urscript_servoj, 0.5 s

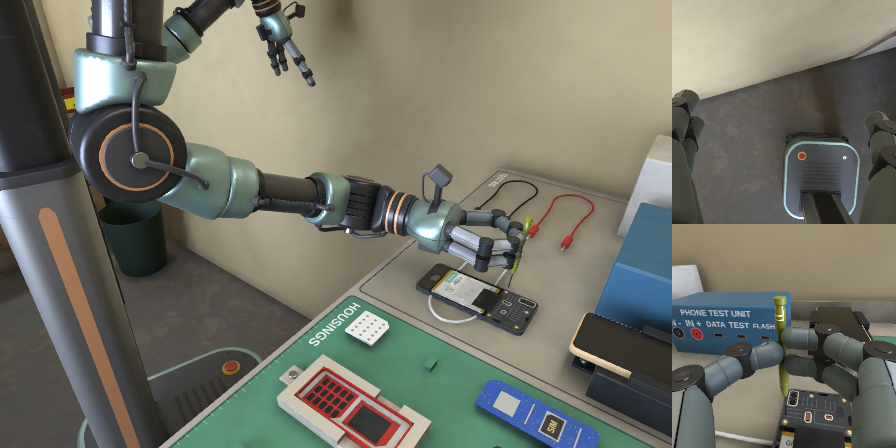R joints -21 4 90 83 62 24, 382 -466 89, 50 -86 -1, -86 -50 1, 0, tips 0 -9 130, 12 7 131, -12 7 131. L joints -4 2 129 1 -103 91, 439 242 161, 37 0 -93, 0 -100 0, 126, tips 0 75 145, 12 -74 147, -12 -74 147. Torso joints 794. Base. Camera -73 -733 398, 47 72 -51, 84 -54 0
servoj([-0.3716, 0.0751, 1.5672, 1.4435, 1.0808, 0.4188]) # right
rq_move(255) # right
set_thumb([0.000, -0.009, 0.130]) # right
set_index([0.012, 0.007, 0.131]) # right
set_middle([-0.012, 0.007, 0.131]) # right
servoj([-0.0725, 0.0264, 2.2571, 0.0208, -1.8029, 1.5865]) # left
rq_move(0) # left
set_thumb([0.000, 0.075, 0.145]) # left
set_index([0.012, -0.074, 0.147]) # left
set_middle([-0.012, -0.074, 0.147]) # left
set_torso([0.794])
set_base([0.000, 0.000, 0.0000])

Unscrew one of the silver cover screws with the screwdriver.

servoj([-0.0680, -0.0169, 1.3066, 1.5496, 1.5205, 0.3230]) # right
set_thumb([0.000, 0.008, 0.118]) # right
set_index([0.012, -0.010, 0.119]) # right
set_middle([-0.012, -0.010, 0.117]) # right
servoj([-0.0761, 0.0294, 2.2611, 0.0244, -1.8023, 1.5888]) # left
set_base([0.000, 0.000, 0.0004])
